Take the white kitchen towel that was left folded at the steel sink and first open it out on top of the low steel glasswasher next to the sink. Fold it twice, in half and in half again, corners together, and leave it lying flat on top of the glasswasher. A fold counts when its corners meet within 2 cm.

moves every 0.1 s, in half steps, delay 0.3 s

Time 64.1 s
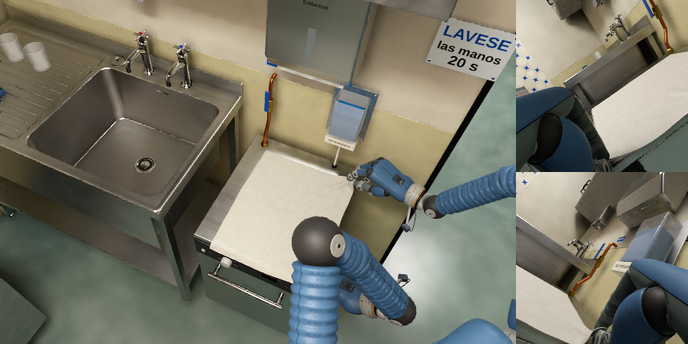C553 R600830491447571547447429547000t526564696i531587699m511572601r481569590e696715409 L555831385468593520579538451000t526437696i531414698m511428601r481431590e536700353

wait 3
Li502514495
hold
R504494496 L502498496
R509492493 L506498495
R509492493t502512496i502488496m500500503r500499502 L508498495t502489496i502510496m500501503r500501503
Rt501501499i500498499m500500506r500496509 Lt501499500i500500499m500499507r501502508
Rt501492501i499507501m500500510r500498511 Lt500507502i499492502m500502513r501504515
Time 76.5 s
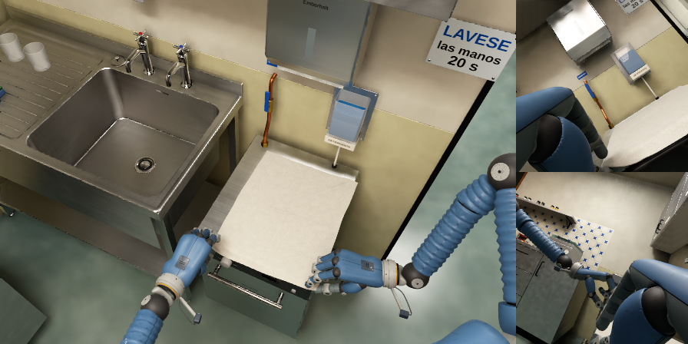C553 R555833385431572499430433522002t527555698i529595700m511570619r482565606e670717414 L469833421529572563470570435004t526447698i529405700m511430619r482435607e421770259

R506496499t500503501i500497501m500500501r500500501 L501494494t500496500i500505500m500500501r499500500
R506498499i500500502r500500502 L501498494t500499501i500501501r500500502
Rt499501501i500499501 L501500494t500500501i500501501m500500502r500500502
R504500498t500505500i501495500 Lt500497500i501504500
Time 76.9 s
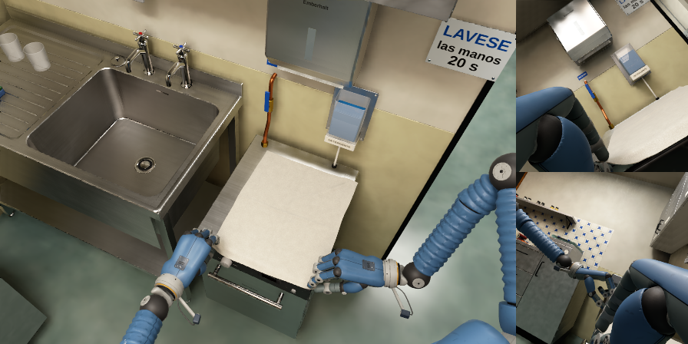C553 R555832385431572499430433522000t527561697i530589698m511570617r482565604e671717414 L469833421529572563470570435000t527440696i531413699m511430617r482435604e421770259

Rt500506500i501494500 Lt500496500i501505500
Rt500506500i501494500 Lt499496500i500505500
Rt500508499i501492498 Lt499495500i500505499
Rt501513496i502487496m500500498r500500498 Lt500493500
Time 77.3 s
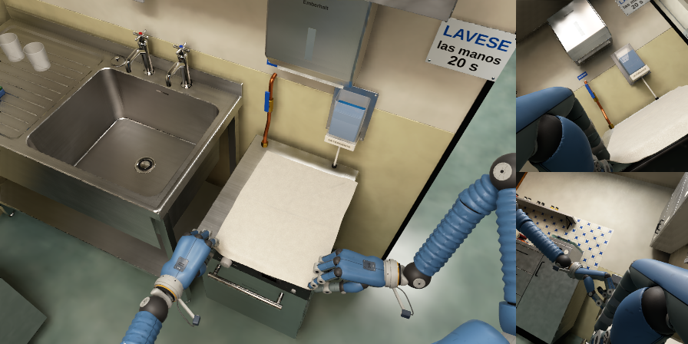C553 R556833385431572499430433523000t527562699i530588701m511570620r482565607e671717414 L468833420529572563470570435000t527440698i531414701m511430620r482435607e421770258

Rt502522492i503480493m500499495r500500495 Lt501491497i502509497m500500499r500500499
Rt502526491i504478492m500499495 Lt502482494i503518494m500500495r500500495
Ri504479492m500500495r500500495 Lt503474490i505526490m500501495
Rt502527491m500500495r500500495 Lm500501495r500500495
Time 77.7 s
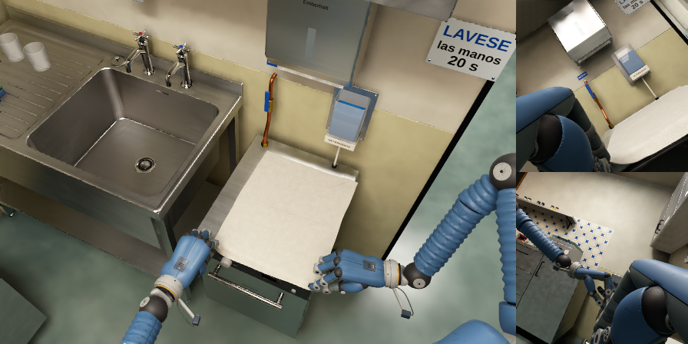C553 R556833385431572499430433523000t527561700i531584701m511570619r482565605e671717414 L468833420529572563470570435000t526439700i530415701m511430620r482435606e421770258

Rt502528491i502480493m500500495r500501495 Lm500500495r500500495
Rt502529490m500500495r500501496 Lt500474491i498524490m500500495r500499495
Ri502480492m500500495r500501496 Lm500500495r500499496
Rt502529490m500500495r500501496 Lm500500495r500499496
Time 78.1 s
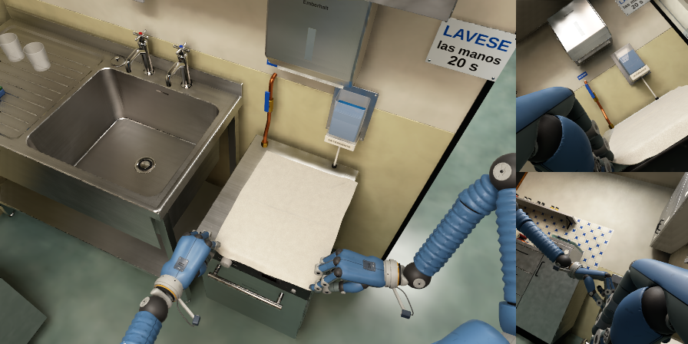C553 R556833385431572499430433522000t527560700i533580700m511570611r482565598e671717414 L468833420529572563470570435000t529439699i538418701m511431613r482435600e421770258

Ri502477491m500500495r500501496 Lm500500495r500499496
Rt503529490m500501496r500502497 Lm500499496r500499496
Rt503529490m500502498 Lm500499497r500498497
Rt503524492i503481493m500502498r500502499 Lm500498497
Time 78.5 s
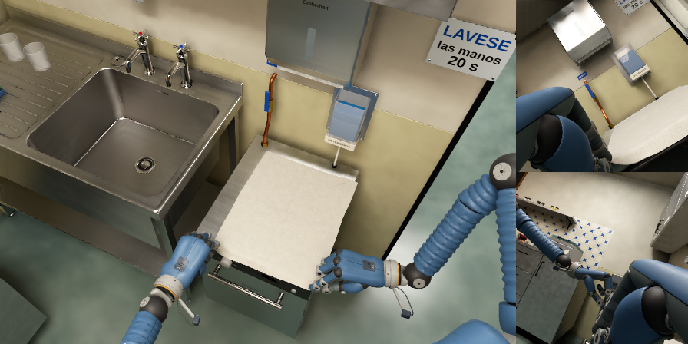C553 R556833385431572499430433522000t526562700i533583700m511570605r481567593e671717414 L468833420529572563470570435000t526439699i533417701m511431606r481434594e421770258

R502490500498500500500t503518495i502488496r500501498 L502488500m500498498r500498499
R502470502490498499500t503517495r500501499 L504468500496500502500
R502450504480498500500i502488496 L506446503494500503500
R502440504476496500500t503518495i502486496 L508434503492500505500
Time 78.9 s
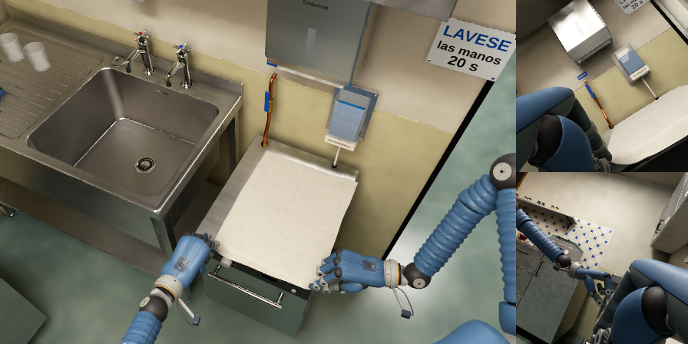C553 R556833385431572499430433523000t524562699i531583700m511572601r481569590e671717414 L468833420529572563470570435000t526439699i533417701m511428602r481432590e421770258

R502442504476496500500t503519494i502485495 L508436503492500505500
R502448504480496500500t504522493i503482494 L508442503492500505500
R500452504482498500500 L506446503492500503500
R502452504482498500500 L506448503494500503500
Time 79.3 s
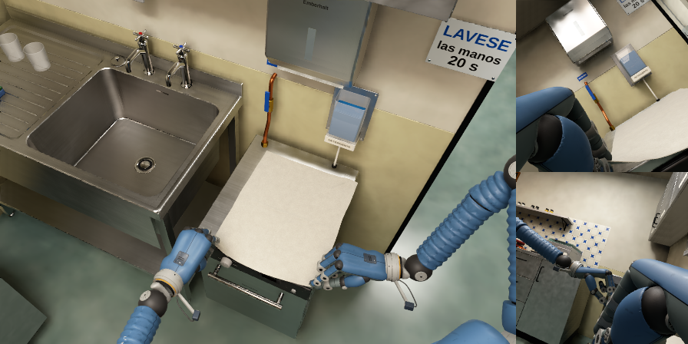C553 R556825385431572490429436529000t524562700i531584700m511572601r481570589e677711411 L469825420528574561469567432000t526439699i533417701m511428601r481431590e421765258

R502452502482498500500t503523493i503482494 L506448503494500503500
R502450502480498502500t503524492i503481493 L506446501492500503500
R502450502480500500500t504524492 L508442503492502505500
R502444502476502500500t504525492 L506438501492500505500
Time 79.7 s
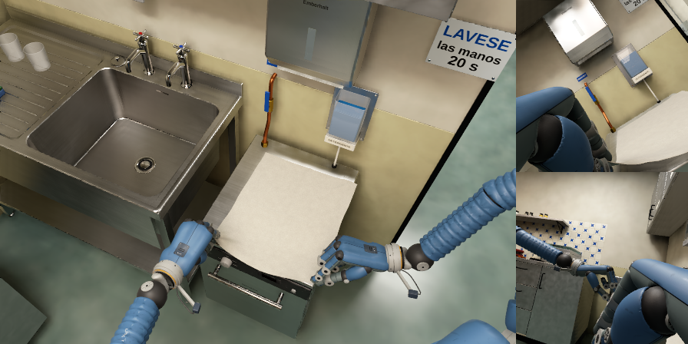C553 R556817386432570480428440535000t524562700i531583700m511572601r481570589e684706406 L469817421526577558468563429000t526439699i533417701m511428601r481431590e422755259

R502436500474504500500i503481493 L506432501490500505500
R502428500470506499500t504529490i504478492m500500501 L506424499490500505500e534382527
R504424500466508497500t504530490i504477491 L506414499487500507500e548360530
R504418500464510497500 L506410499487500507500e561348533
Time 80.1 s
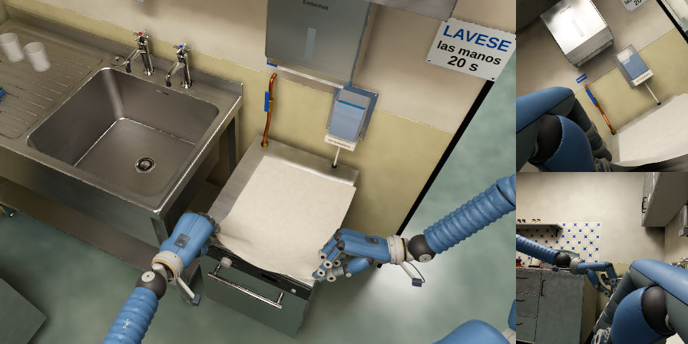C553 R555807386432566469428446544000t525561700i531582700m511572601r481570589e694701401 L470806421525581553467559426000t526439699i533417701m511428601r481431590e425739261

R506416499462510497500 L504406498487500507500e577340537
R506416499462512497500 L506406497487500507500e591340540
R504416498462512497500 L506406499487500509500e603344543
R504416498462512497500e555496469 L508406499485500509500e616350548
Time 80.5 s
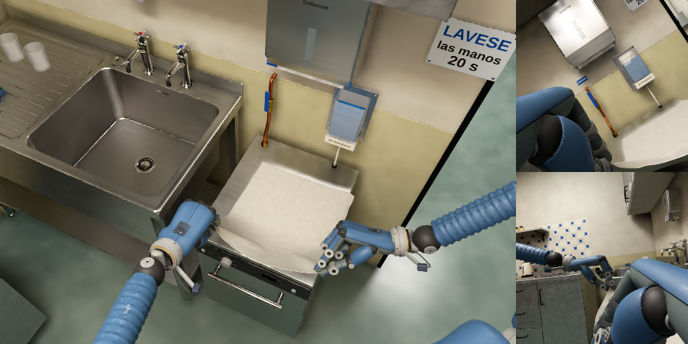C553 R556795385431561460429457556000t525563699i530584700m511572601r481570589e701698396 L471794420523584549465554423000t526439699i533417701m511428601r481431590e431722263

R504414498464510497500e557506473 L506406499485500507500e620364550
R506424501468510497500e554514480 L508416499487500507500e607392543
R504448500478506498500e535512491 L508444501492500505500
Re514510501 L508474501
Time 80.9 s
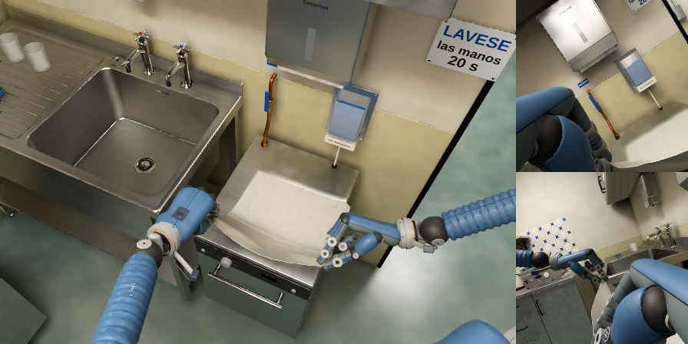C553 R556778384430551450433476570000t525563699i530584701m511572601r481570589e714696388 L471777419519589542463546419000t526439699i533417701m511428601r481431590e451690268

hold
L502500500
hold
hold
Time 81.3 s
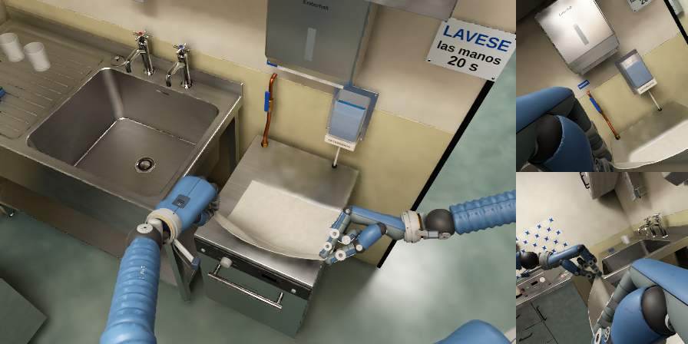C553 R556772384429547447434484574000t525563699i530584701m511572601r481570589e719697386 L471770419517591539462542417000t526439699i533417701m511428601r481431590e460682270

R504496496
L504496498
R504498496 L504496498
R502498496
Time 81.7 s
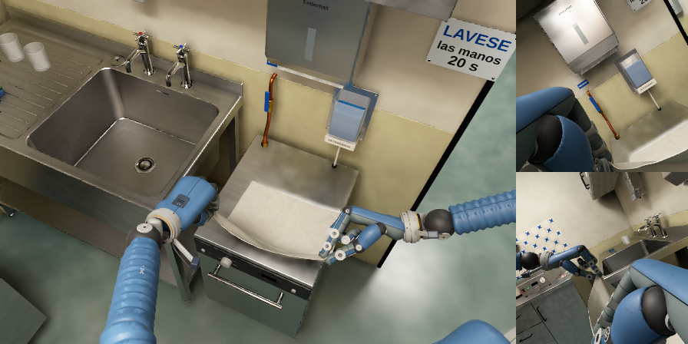C553 R556772385429546447435484574000t525563699i530584701m511572601r481570589e719697386 L471770419517591539462542418000t526439699i533417701m511428601r481431590e460682270

L504496498
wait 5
R513504513488510497500 L511500517496500502500
R522508530476520494500 L519504536494500503500
R528514543467526491500 L528508551490500505500
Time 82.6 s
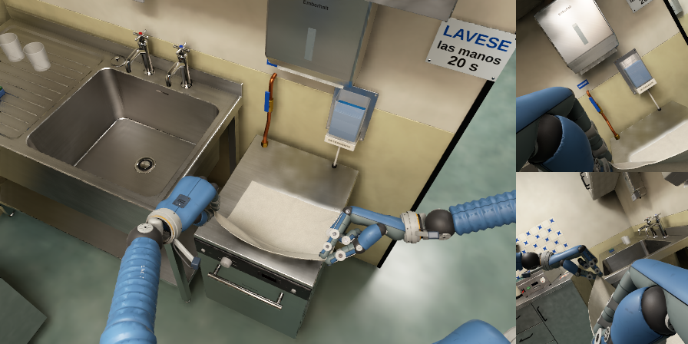C553 R556772384429546447435484574000t525563699i530584701m511572601r481570589e719697386 L472770419517591539462542418000t526439699i533417701m511428601r481431590e460682270

R530514549465528491500 L530508553490500505500
R528514547465526489500 L528508551492500505500
R528514545465526489500 L524506550492500505500e534496577
R528516543465528489500 L524508550492498505500e534498577
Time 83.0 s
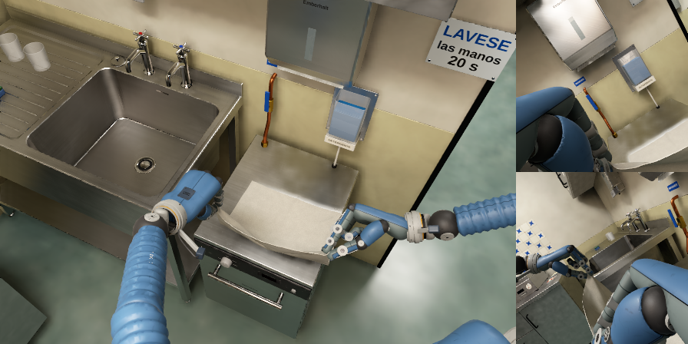C553 R559773390425541449443497582000t525563700i530584700m511572601r481570589e721696383 L474771425516593534461538416000t526439699i533417701m511428601r481431590e464679278

R528518543467528491500 L524510550492498505500e536500577
R527522540467530491500 L526516548494498505500e538502577
R527524540467530491500 L524520546494500505500e536508577
R525530538466530493500 L524526546494500505500e532514577
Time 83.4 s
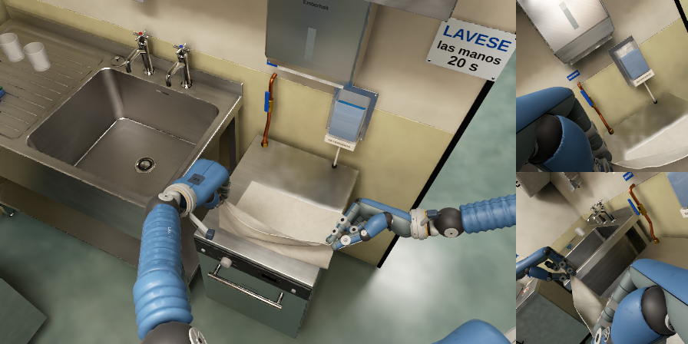C553 R564777399418534454459521589000t525563700i530584700m511572601r481570589e723693379 L479774435513595527460530413000t526439699i533417701m511428601r481431590e474677294

R523534536468532493500 L522530546494500503500
R523540532470532495500 L522536544494498503500
R521542532470534495500 L521540542494498503500
R522544530470534495500 L521540542494498505500
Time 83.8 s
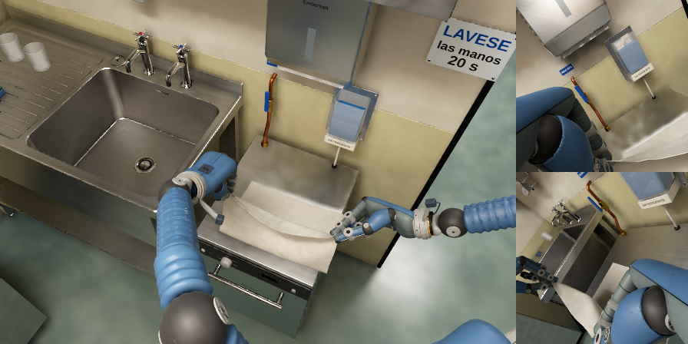C553 R568781406412529462474539588000t525563700i530584700m511572601r481570589e721690376 L482778442511597523459525412000t526439699i533417701m511428601r481431590e479677303

R524546530470534495500 L521540542494500505500
R524544530470534495500 L521542542494500505500
R524544530470534495500 L521542542494500505500e526536572
R520544530470534495500 L521544542494500505500e526538570
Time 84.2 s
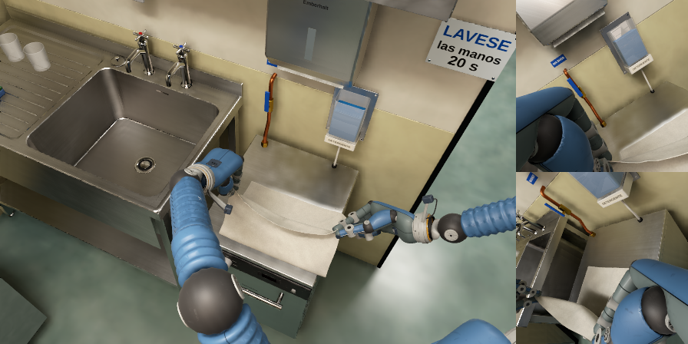C553 R571788413406524475492555583000t525563700i531584700m511572601r481570589e714684375 L486785450509598517459519411000t526439699i533417701m511428601r481431590e485680315

R520544530470534495500 L521542542494498505500e528542571
R520544530470534497500 L521542542494498505500e530544571
R520544530470534497500 L520542544494498503500
R520542530470534497500 L521542542494500503500
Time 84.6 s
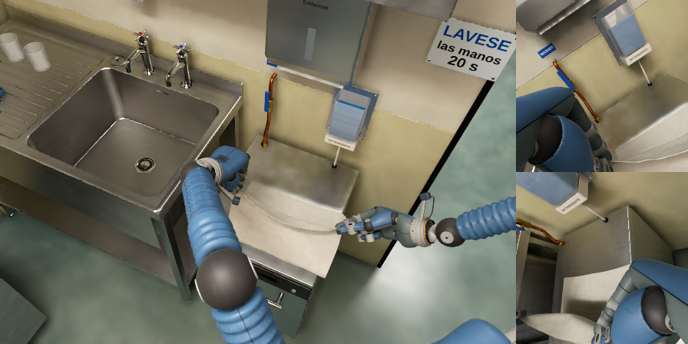C553 R575797419403523491509570571000t525563700i531584700m511572601r481570589e706680375 L489794457506599512458513410000t526439699i533417701m511428601r481431590e491684326

R518542530470534495500 L521542542494500505500
R518542530470534495500 L519542542494500505500
R518540530470534495500 L521542542494500505500e552560573
R518540530470534495500 L518544544494500505500
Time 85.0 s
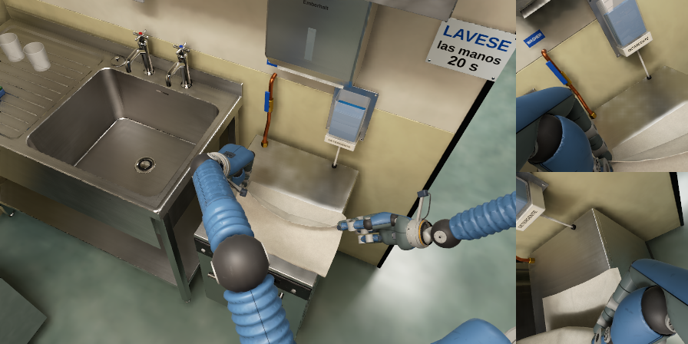C553 R579806427403523508524582551000t525563700i531584700m511572601r481570589e696679377 L493803466504600506458507409000t526439699i533417701m511428601r481431590e498693340

R518538528472532498500 L521542540494500505500
R512526519480522498500 L514526527
R505512508490512499500 L507512513500498502500
hold
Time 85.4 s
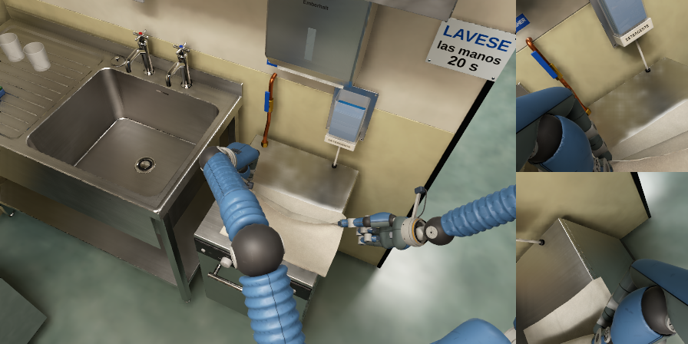C553 R583814433407528523534589529000t525563700i531584700m511572601r481570589e688677379 L496811473501600500458501409000t526439699i533417701m511428601r481431590e507702351

hold
R498496498500500498500 L498496496
hold
hold
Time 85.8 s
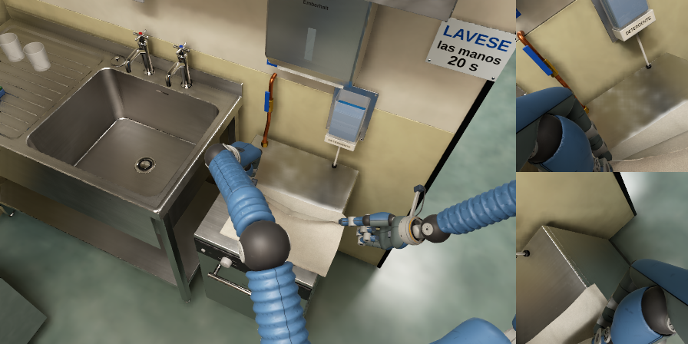C553 R584816435408529527535591524000t525563700i531584700m511572601r481570589e686677379 L497813475500600500458500409000t526439699i533417701m511428601r481431590e508704353

R500496498
hold
L498496496
R498496500 L494496496
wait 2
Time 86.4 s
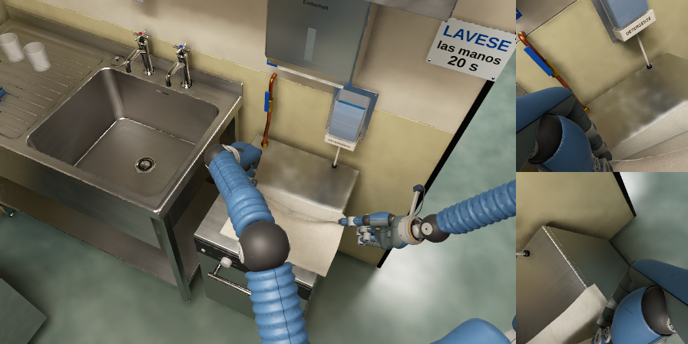C553 R584816435408530527536590523000t525563700i531584700m511572601r481570589e685677379 L497813475500600500459500409000t526439699i533417701m511428601r481431590e508703352

hold
R500496498500502500500 L500496498
R504490500496508500500 L502492504498500502500
R510484505492514501500 L503488512
R511482509488518501500 L504484518496500502500
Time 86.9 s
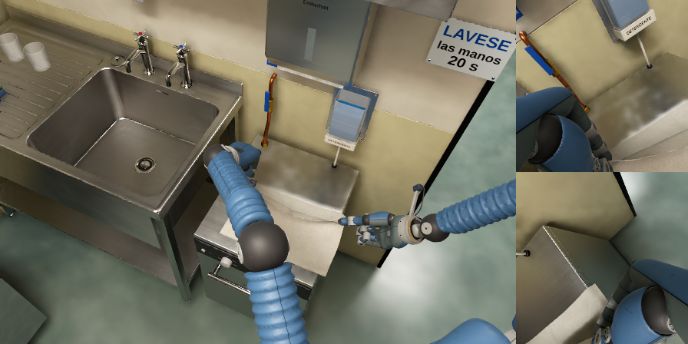C553 R583816435408530527536590523000t525563700i531584700m511572601r481570589e685677379 L496813475500600500459500409000t526439699i533417701m511428601r481431590e508703352

R513484511488518503500 L504486518496500502500
R511490511488518501500 L504492518496500504500
R509496511488516501500 L505498516496500504500
R509502511490516501500 L505504516496500504500
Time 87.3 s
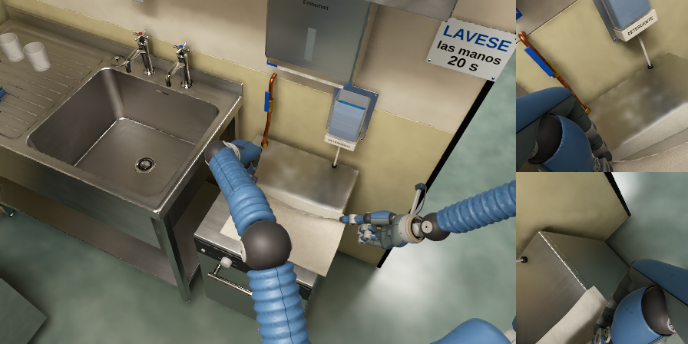C553 R585814437410530532537592516000t525563700i531584700m511572601r481570589e684674375 L497811477499600498458498409000t526439699i533417701m511428601r481431590e510707355

R507506513490514501500 L505508516496500502500
R507510513492514501500 L509510517496500502500
R505508512492514501500 L507510515496500504500
R503506506 L505506508
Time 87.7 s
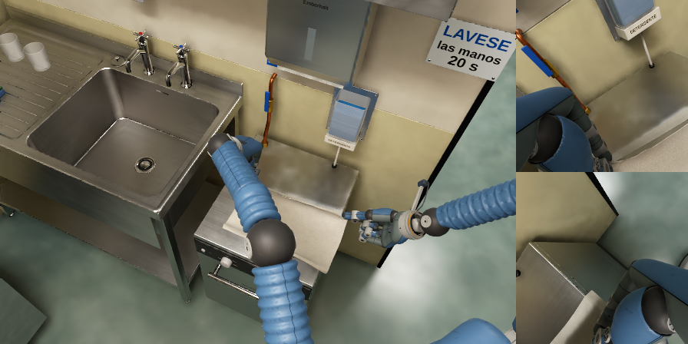C553 R587814439414532539537593505000t525563700i531584700m511572601r481570589e681673373 L498811481497600495458494409000t526439699i533417701m511428601r481431590e513712359

hold
hold
R500496496
hold
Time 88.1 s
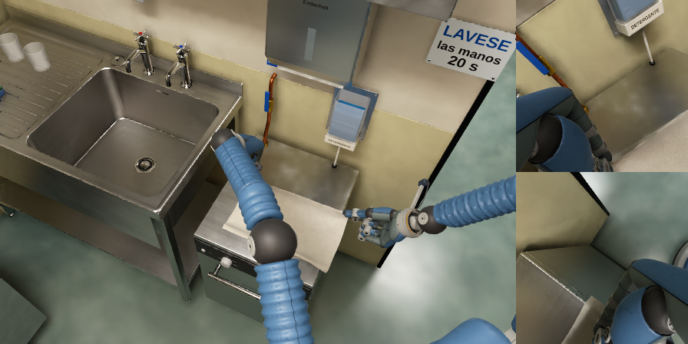C553 R588816442416533544536593499000t525563700i531584700m511572601r481570589e679673374 L499813483496600492458491410000t526439699i533417701m511428601r481431590e514716362

hold
hold
hold
hold
hold
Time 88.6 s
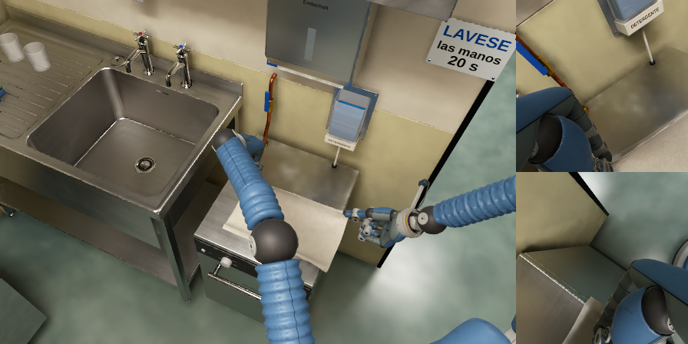C553 R588816442417533544536593499000t525563700i531584700m511572601r481570589e679673374 L499813483496600492458491409000t526439699i533417701m511428601r481431590e514716362

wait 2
R502510504498502500500 L502508504
R503522512496504500500 L505520512
R506532519496506500500 L508532519500500498500
R506532521496506500500 L508536519
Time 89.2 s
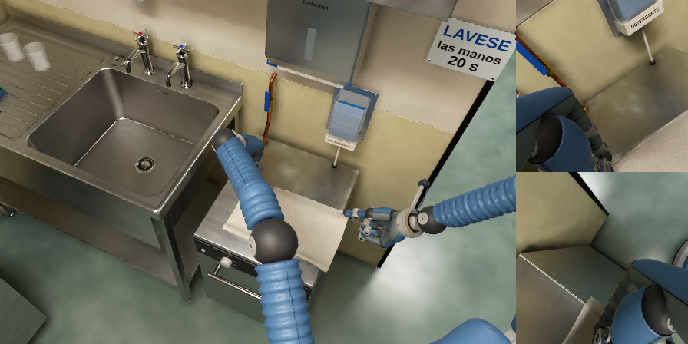C553 R588816442417533544536593498000t525563700i531584700m511572601r481570589e679673374 L499813484496600492458491409000t526439699i533417701m511428601r481431590e514717362

R507530517496506500500 L507530517
R507526513 L507526513
R505526512 L507526511
R505526512500502500500 L505526508
